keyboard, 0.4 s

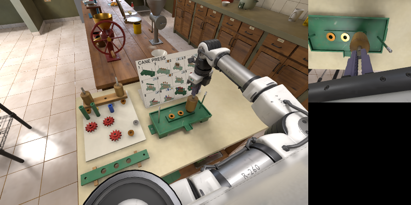R 204 465 477, 0 100 0, 80 0 60, 9. Base. Head -22 49. Camera 681, 0 75 66, 100 0 0

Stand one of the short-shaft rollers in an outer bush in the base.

> d1 f10 s1 x9
